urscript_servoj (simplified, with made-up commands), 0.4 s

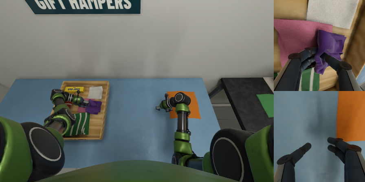R joints 10 -10 106 40 -97 83, 416 -204 101, 9 -1 -100, 0 -100 1, 42, tips 0 -30 146, 12 29 146, -12 29 146. L joints 41 30 38 45 -109 49, 476 421 44, 0 -35 -94, 3 -94 35, 0, tips 0 8 144, 12 -8 146, -12 -9 146. Torso joints 761. Base. Head 0 60. Camera 100 1 950, 49 0 -87, 0 -100 0
right: servoj([0.1698, -0.1699, 1.8438, 0.7013, -1.6904, 1.4452])
right: rq_move(171)
right: set_thumb([0.000, -0.030, 0.146])
right: set_index([0.012, 0.029, 0.146])
right: set_middle([-0.012, 0.029, 0.146])
left: servoj([0.7195, 0.5202, 0.6578, 0.7799, -1.9007, 0.8573])
left: rq_move(255)
left: set_thumb([0.000, 0.008, 0.144])
left: set_index([0.012, -0.008, 0.146])
left: set_middle([-0.012, -0.009, 0.146])
set_torso([0.761])
set_base([0.000, 0.000, 0.0000])
set_head([-0.0008, 1.0516])

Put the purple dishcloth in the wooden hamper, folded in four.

right: rq_move(170)
right: set_thumb([0.000, -0.029, 0.146])
right: set_index([0.012, 0.028, 0.146])
left: servoj([0.7068, 0.4673, 0.7855, 0.7505, -1.9033, 0.9025])
left: rq_move(214)
left: set_thumb([0.000, 0.020, 0.145])
left: set_index([0.012, -0.019, 0.146])
left: set_middle([-0.012, -0.019, 0.146])
set_base([0.000, 0.000, -0.0001])
set_head([-0.0020, 1.0513])
